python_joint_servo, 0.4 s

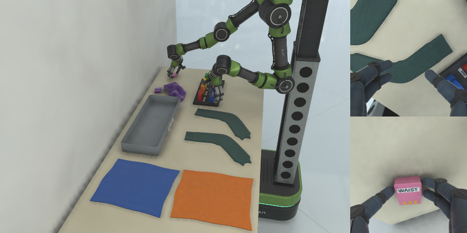R joints -5 43 29 -41 -87 -41, 703 -261 21, 27 -15 -95, 50 87 0, 46, tips 0 -32 146, 12 31 146, -12 31 147. L joints 20 -19 137 -142 99 -57, 345 243 157, 0 0 -100, 64 -77 0, 53, tips 0 36 145, 12 -35 146, -12 -34 146. Torso joints 679. Base. Camera 151 1810 1080, 22 -80 -55, -97 -23 -4
right.servo_j([-0.092, 0.754, 0.514, -0.724, -1.521, -0.708])
right.gripper.move(0.046)
right.move_thumb(0.000, -0.032, 0.146)
right.move_index(0.012, 0.031, 0.146)
right.move_middle(-0.012, 0.031, 0.147)
left.servo_j([0.342, -0.340, 2.397, -2.482, 1.731, -0.998])
left.gripper.move(0.053)
left.move_thumb(0.000, 0.036, 0.145)
left.move_index(0.012, -0.035, 0.146)
left.move_middle(-0.012, -0.034, 0.146)
torso.move(0.679)
base.move(0.000, 0.000, 0.000)

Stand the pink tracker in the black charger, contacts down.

right.servo_j([-0.092, 0.746, 0.531, -0.724, -1.529, -0.714])
right.gripper.move(0.024)
right.move_thumb(0.000, -0.026, 0.145)
right.move_index(0.012, 0.026, 0.147)
right.move_middle(-0.012, 0.026, 0.147)
left.gripper.move(0.054)
left.move_index(0.012, -0.036, 0.146)
left.move_middle(-0.012, -0.035, 0.146)
